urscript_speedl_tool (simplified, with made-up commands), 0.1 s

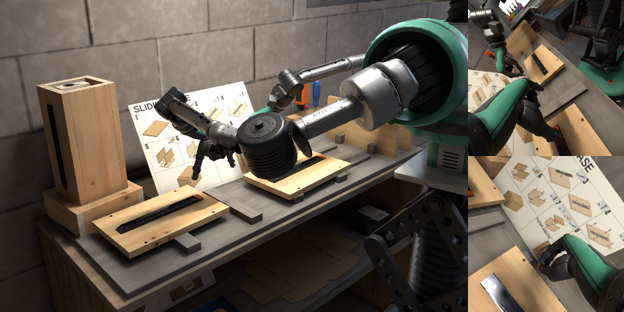R 69 505 1293, 8 100 -2, -89 8 45, 0, tips 15 38 124, 24 51 125, 7 52 125, -10 41 61, -22 40 56. L -63 482 1075, 0 100 0, -79 0 -61, 72, tips 15 13 123, 15 -106 124, 6 -44 74, -10 -40 66, -21 -39 59. Base. Camera 1454, -1 38 92, 100 3 0

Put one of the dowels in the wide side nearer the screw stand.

right: speedl(in_tool([0.083, 0.013, 0.065, 0.02, -0.02, -0.08]), a=5)
right: rq_move(255)
right: set_thumb([0.000, 0.000, 0.000])
right: set_index([0.000, 0.000, 0.000])
right: set_middle([0.000, 0.000, 0.000])
right: set_ring([0.000, 0.000, 0.000])
right: set_little([0.000, 0.000, 0.000])
left: speedl(in_tool([0.000, 0.000, 0.000, 0.00, 0.00, 0.00]), a=5)
left: rq_move(63)
left: set_thumb([0.000, 0.000, 0.000])
left: set_index([0.000, 0.000, 0.000])
left: set_middle([0.000, 0.000, 0.000])
left: set_ring([0.000, 0.000, 0.000])
left: set_little([0.000, 0.000, 0.000])
set_base([0.000, 0.000, 0.00])
